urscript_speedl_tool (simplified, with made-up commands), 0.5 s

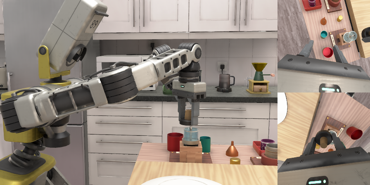R 154 239 1022, 0 100 0, -50 0 86, 53. L 179 220 1219, 43 86 -29, -56 0 -83, 66. Base. Camera 397, 0 15 99, 100 1 0

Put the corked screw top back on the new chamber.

right: speedl(in_tool([-0.057, 0.047, 0.003, 0.00, 0.00, 0.00]), a=5)
right: rq_move(156)
left: speedl(in_tool([-0.048, -0.129, -0.046, -0.01, 0.00, 0.00]), a=5)
left: rq_move(101)
set_base([0.000, 0.000, 0.000])
